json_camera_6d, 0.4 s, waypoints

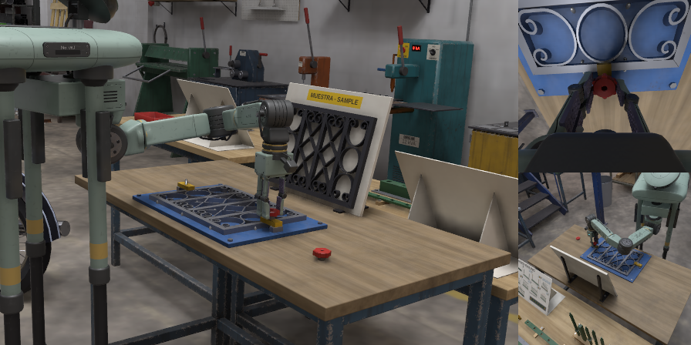R 32 93 1677, -5 98 22, 84 -8 54, 37. Base. Camera 1359, 4 -98 -22
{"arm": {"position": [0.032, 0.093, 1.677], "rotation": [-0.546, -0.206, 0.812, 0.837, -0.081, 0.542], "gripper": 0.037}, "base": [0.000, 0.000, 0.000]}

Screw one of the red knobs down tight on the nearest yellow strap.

{"arm": {"position": [0.032, 0.093, 1.677], "rotation": [-0.688, -0.188, 0.701, 0.724, -0.117, 0.680], "gripper": 0.048}, "base": [0.000, 0.000, 0.000]}
